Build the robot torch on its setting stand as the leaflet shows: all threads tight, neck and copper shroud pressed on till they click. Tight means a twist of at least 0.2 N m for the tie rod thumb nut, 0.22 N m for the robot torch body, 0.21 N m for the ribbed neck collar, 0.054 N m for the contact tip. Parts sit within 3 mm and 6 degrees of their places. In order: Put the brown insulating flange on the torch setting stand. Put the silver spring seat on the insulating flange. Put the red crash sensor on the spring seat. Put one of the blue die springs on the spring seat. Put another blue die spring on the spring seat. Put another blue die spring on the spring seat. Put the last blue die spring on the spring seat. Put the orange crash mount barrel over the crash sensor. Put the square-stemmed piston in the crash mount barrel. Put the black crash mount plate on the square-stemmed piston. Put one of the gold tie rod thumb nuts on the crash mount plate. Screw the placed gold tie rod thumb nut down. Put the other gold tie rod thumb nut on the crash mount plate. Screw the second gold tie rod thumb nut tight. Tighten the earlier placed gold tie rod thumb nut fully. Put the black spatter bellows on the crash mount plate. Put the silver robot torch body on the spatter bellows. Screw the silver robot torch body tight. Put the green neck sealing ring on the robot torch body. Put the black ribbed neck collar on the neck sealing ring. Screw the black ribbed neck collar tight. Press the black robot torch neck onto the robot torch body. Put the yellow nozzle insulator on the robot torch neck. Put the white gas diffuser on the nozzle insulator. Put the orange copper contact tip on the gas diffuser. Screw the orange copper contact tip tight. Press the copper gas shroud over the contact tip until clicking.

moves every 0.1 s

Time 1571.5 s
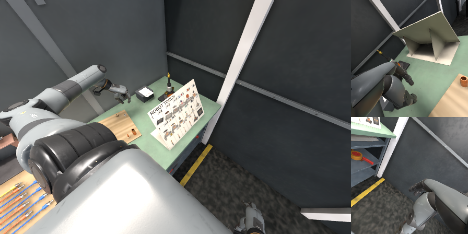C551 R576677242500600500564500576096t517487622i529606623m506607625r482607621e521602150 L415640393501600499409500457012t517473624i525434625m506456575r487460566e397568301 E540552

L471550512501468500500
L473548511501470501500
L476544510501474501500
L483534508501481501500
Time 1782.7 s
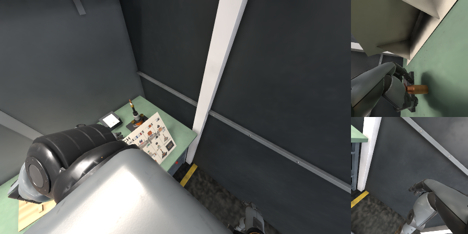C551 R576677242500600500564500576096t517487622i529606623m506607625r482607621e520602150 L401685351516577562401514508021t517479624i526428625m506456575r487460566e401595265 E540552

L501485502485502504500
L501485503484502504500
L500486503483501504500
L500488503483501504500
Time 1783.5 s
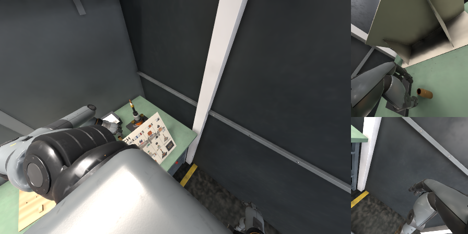C551 R576677242500600500564500576096t517487622i529606623m506607625r482607621e520602150 L402676352506598518400504509021t517479624i526428625m506456575r487460566e393579279 E540552

L501499503486502504500
L501500502489501504500
L501500501493501503500
hold
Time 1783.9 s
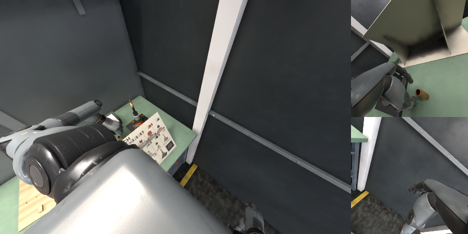C551 R576677242500600500564500576096t517487622i529606623m506607625r482607621e520602150 L402676352501600502401500510021t517479624i526428625m506456575r487460566e395578287 E540552

L500499500499500500500
hold
hold
hold
Lt500504500i500495501m500500504
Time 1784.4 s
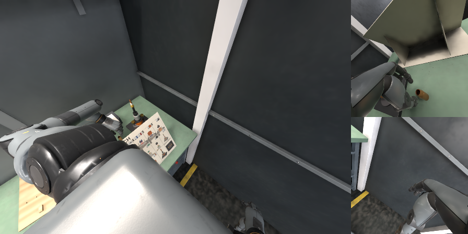C551 R576677242500600500564500576096t517487622i529606623m506607625r482607621e520602150 L402676352501600501401500510021t517479624i526428625m506457575r487460566e395578288 E540552

Lt500514501i501485502m500495522
Lt500525500i503474500m500473542
Lt500527499i503474498m500448543
Lt500520497m500448525
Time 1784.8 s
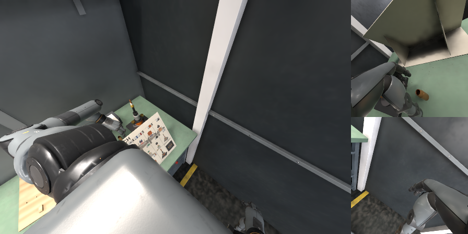C551 R576677242500600500564500576096t517487622i529606623m506607625r482607621e520602150 L402676352501600501401500510081t517507624i529399625m506419623r487460566e395578288 E540552

Li501492498m500463507
Lm500483499
hold
hold
Lm500499500
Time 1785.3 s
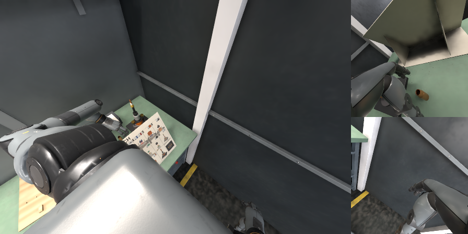C551 R576677242500600500564500576096t517487622i529606623m506607625r482607621e520602150 L402676352501600501401500510096t517513622i529394623m506393624r487460566e395578288 E540552

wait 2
L500502499500502500500t500495501i500501500m500502500
L499503499500504500500t500487502i499506501m500507500
L499504499500505500500t500483501i499511501m500512500
L499505498500505499500t500486500i499514500m500512500
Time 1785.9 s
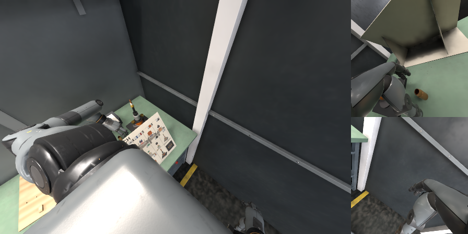C551 R576677242500600500564500576096t517487622i529606623m506607625r482607621e520602150 L401677352501600501401501515084t517501624i528401625m506400624r487460566e396579289 E540552

L499505498500505499500t500488500i499512500m500512500
L499505498499506500500t500488500i499512500m500512500
L499505498499506500500t500489500i499513500m500512500
L499505498500506499500i499512500m500512500
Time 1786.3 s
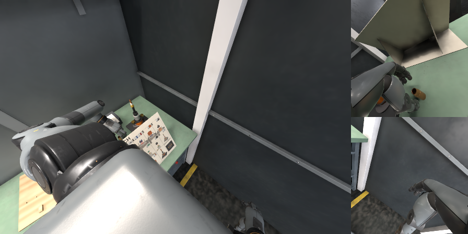C551 R576677242500600500564500576096t517487622i529606623m506607625r482607621e520602150 L401679351502600500403502524052t517485623i527418625m506416624r487460566e398582292 E540552

L499505497500506499500i500505500m500511500
L500505498500505500500t500498500i500505500m500505500
L499505499500503500500t500498500m500504500
L500505499500502500500t500497500
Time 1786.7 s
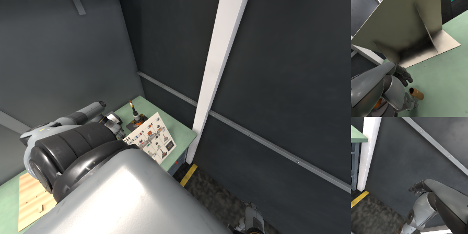C551 R576677242500600500564500576096t517487622i529606623m506607625r482607621e520602150 L401682350503600500405503531039t517482623i526426625m506426624r487460566e400584293 E540552

L500505499t500498500
L500505500t500494499i500503499m500504499r500500498
L500505500t499500500i500501500m500501500r500500501
L500505500t500497500i500502500m500502500r500500499
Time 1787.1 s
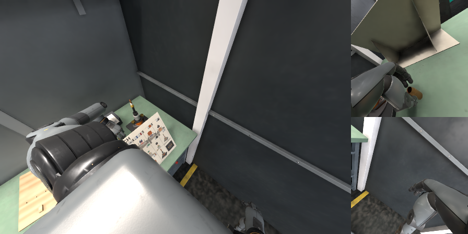C551 R576677242500600500564500576096t517487622i529606623m506607625r482607621e520602150 L401684350503600500405503532032t517478623i526429624m506429624r487460566e401585294 E540552

L500505500t500502501i500499501m500498501r500500501
L500505500
L500505500
L500504500
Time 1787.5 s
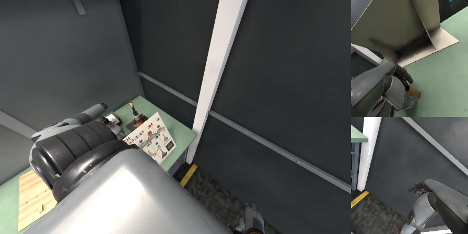C551 R576677242500600500564500576096t517487622i529606623m506607625r482607621e520602150 L401686350503600500405503532035t517479624i526428625m506427625r487460566e403587296 E540552

L500503500
L500502500
hold
hold
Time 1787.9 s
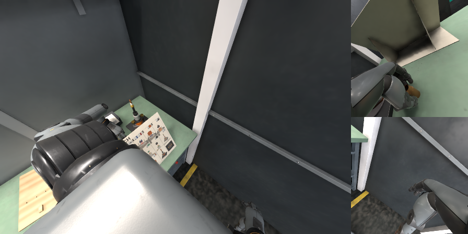C551 R576677242500600500564500576096t517487622i529606623m506607625r482607621e520602150 L401687350503600500405503532035t517479624i526428625m506427625r487460566e403588296 E540552

L500502500
L500503500
L500503500
L500502500
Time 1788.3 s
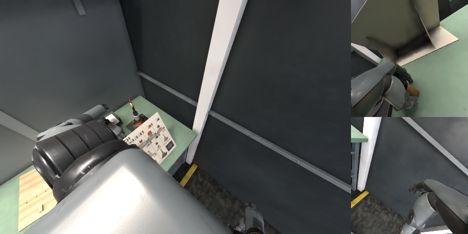C551 R576677242500600500564500576096t517487622i529606623m506607625r482607621e520602150 L400688350503600500405502532035t517479624i526428625m506427625r487460566e404588297 E540552

hold
L500500500
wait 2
Lt500494500i499506500m500506500
hold
Lt500494500i499507500m500506500
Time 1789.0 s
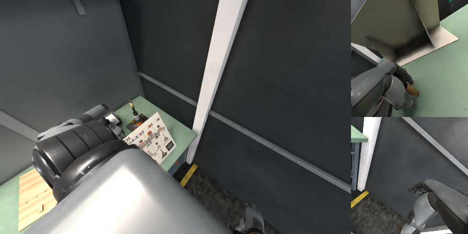C551 R576677242500600500564500576096t517487622i529606623m506607625r482607621e520602150 L400688350503600500405502532027t517475624i525432625m506432625r487460566e404589297 E540552

Lt500495500i499507500m500506500
Lt500495500i499507500m500506500
Lt500495500i499507500m500506500
Lt500499499i500503499m500502499
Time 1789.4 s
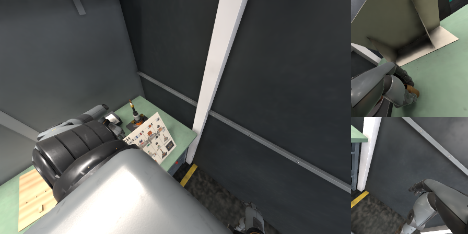C551 R576677242500600500564500576096t517487622i529606623m506607625r482607621e520602150 L400688350503600500405502532017t517471624i525439626m506438625r487460566e404589297 E540552

Lt501493498i500505498m500503498r500500499
Lt501487496i500506497m500505497r500500497
Lt502483495i499508497m500506497
Lr500500497
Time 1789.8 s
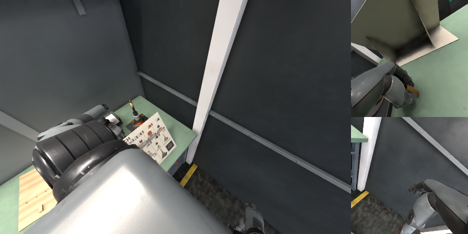C551 R576677242500600500564500576096t517487622i529606623m506607625r482607621e520602150 L400689350503600500405502532015t516470623i525440625m506439624r487460564e404589297 E540552

Lr500500497
Lr500500497
Lr500500497
hold
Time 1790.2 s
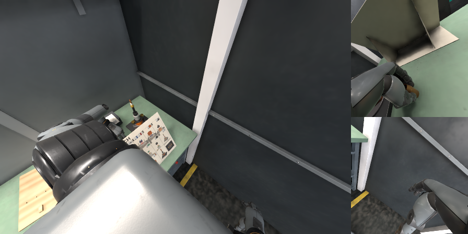C551 R576677242500600500564500576096t517487622i529606623m506607625r482607621e520602150 L400689350503600500405502532014t516470623i525440625m506439624r487460560e404589297 E540552

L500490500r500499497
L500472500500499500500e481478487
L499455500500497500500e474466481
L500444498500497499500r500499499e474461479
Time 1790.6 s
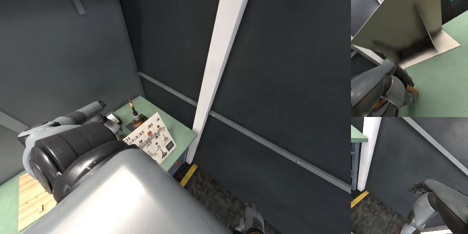C551 R576677242500600500564500576096t517487622i529606623m506607625r482607621e520602150 L400678350502600500404502530014t517470623i525440625m506439624r487459558e397580292 E540552

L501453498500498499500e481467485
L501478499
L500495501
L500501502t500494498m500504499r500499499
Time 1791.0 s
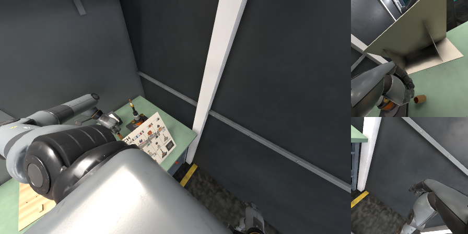C551 R576677243500600500564500576096t517487622i529606623m506607625r482607621e520602150 L400665350503600500404502528000t518458620i524446623m506444622r487458557e392571288 E540552

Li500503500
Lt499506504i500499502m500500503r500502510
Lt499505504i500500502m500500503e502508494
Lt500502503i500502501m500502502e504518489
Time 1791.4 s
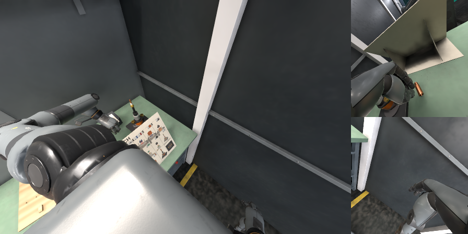C551 R576677242500600500564500576096t517487622i529606623m506607625r482607621e520602150 L400666350503600500404503528001t517462623i524445625m506444624r487460564e393573287 E540552

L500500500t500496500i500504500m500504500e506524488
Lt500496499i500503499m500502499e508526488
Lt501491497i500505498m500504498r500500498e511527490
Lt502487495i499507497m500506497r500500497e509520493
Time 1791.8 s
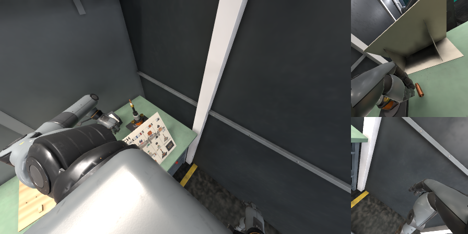C551 R576677242500600500564500576096t517487622i529606623m506607625r482607621e520602150 L400665350503600500404503528000t517459623i524448625m506448624r487460566e396584282 E540552

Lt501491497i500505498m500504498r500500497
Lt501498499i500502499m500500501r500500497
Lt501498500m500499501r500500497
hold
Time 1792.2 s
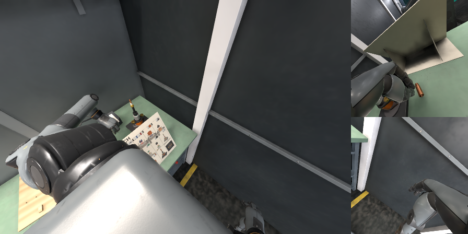C551 R576677242500600500564500576096t517487622i529606623m506607625r482607621e520602150 L400665350503600500404503528000t517459623i524448624m506449624r487460561e397586282 E540552

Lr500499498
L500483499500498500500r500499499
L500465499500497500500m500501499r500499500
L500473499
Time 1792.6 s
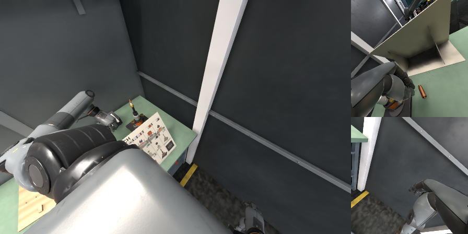C551 R576677242500600500564500576096t517487622i529606623m506607625r482607621e520602150 L400656350503600500403502526000t517459623i524447624m506449624r487459560e395583278 E540552

hold
L500500501
hold
Lt500498499i500501500
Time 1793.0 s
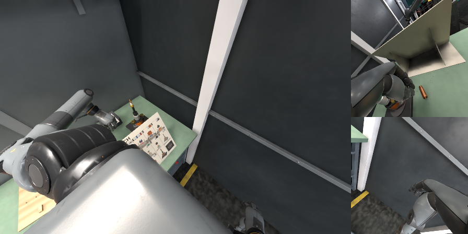C551 R576677242500600500564500576096t517487622i529606623m506607625r482607621e520602150 L400656349503600500403503525000t517459623i524447624m506449624r487459561e395582278 E540552

L500500499t500509502i501489503m500503497r500500501
Lt499525503i502477504m500512478r500501502
Lt499538502i504461501m500511461r500501504
Lt501538499i504463498m500502460r500501505
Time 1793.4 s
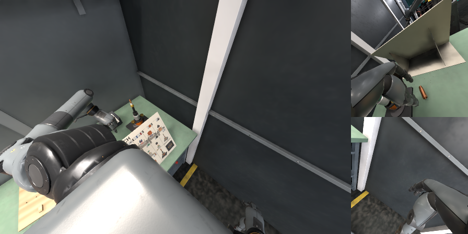C551 R576677242500600500564500576096t517487622i529606623m506607625r482607621e520602150 L400656350503600500403503525034t516488627i527415628m506462591r487460564e394582278 E540552

Lt501529496i502474496
Lt501519496i502486497m500496491
Lt500510497i501494498m500498497
hold
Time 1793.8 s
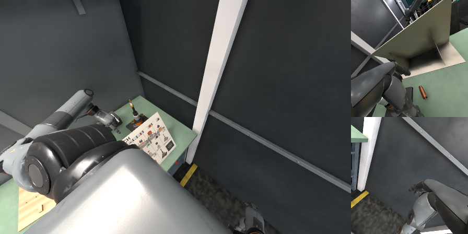C551 R576677242500600500564500576096t517487622i529606623m506607625r482607621e520602150 L400656349503600500403503525069t517512622i529397625m506456575r487460567e395582278 E540552

hold
Le496491502
Le492480505
L500499500e491475507
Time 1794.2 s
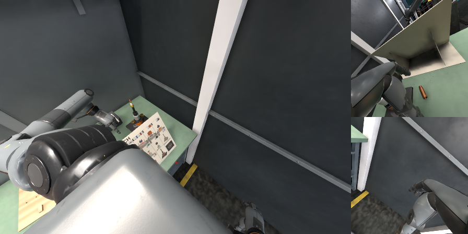C551 R576677242500600500564500576096t517487622i529606623m506607625r482607621e520602150 L400656349503600500403503525070t517513622i529398625m506456575r487460567e393578279 E540552

Le492475508
hold
Le498492503
hold
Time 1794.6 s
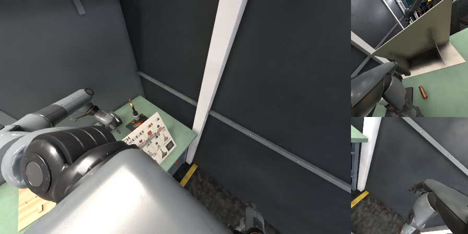C551 R576677242500600500564500576096t517487622i529606623m506607625r482607621e520602150 L400655349503600500403503525070t517513622i529398625m506456575r487460567e391571282 E540552

hold
hold
hold
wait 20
L502501501498493503500t500489502i500503501
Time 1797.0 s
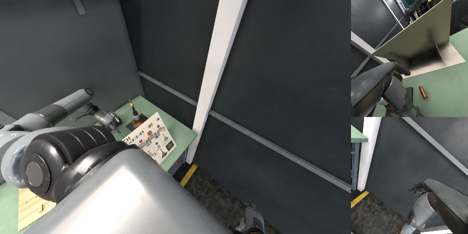C551 R576677242500600500564500576096t517487622i529606623m506607625r482607621e520602150 L400656349502600500403502524070t517512622i529397624m506456575r487460567e391571282 E540552

L505503501497487505500t500484502i499509501
L506505501495484504500t500483501i499511500
L506506501495483502500t500488500i499510499
L506508502495482501500t500488500i499509499
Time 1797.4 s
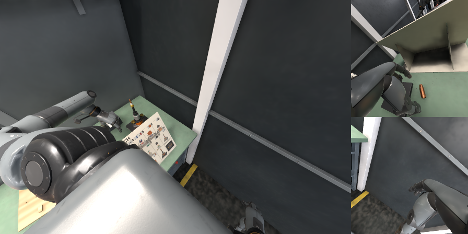C551 R576677242500600500564500576096t517487622i529606623m506607625r482607621e520602150 L403658350498600492400498500043t517493624i527410625m506456575r487460567e390571280 E540552

L506509501494482501500t500490500i499511500
L507509502494482500500t500492500i499513500
L506509501494482500500t500497500i499512500
L506510501494483500500i500505500
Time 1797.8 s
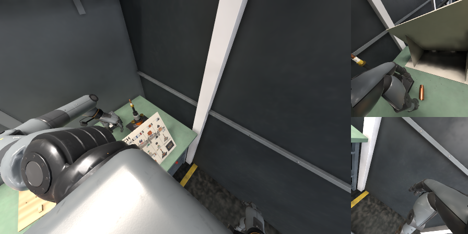C551 R576677242500600500564500576096t517487622i529606623m506607625r482607621e520602150 L406662350501598482404496472027t517484624i526425625m506456575r487460567e391572279 E540552

L506510501495483499500i500504500e501503498
L505511501495482499500t500498500e500501498
L505512501494482499500t500496500
L505512500494482498500t500499500
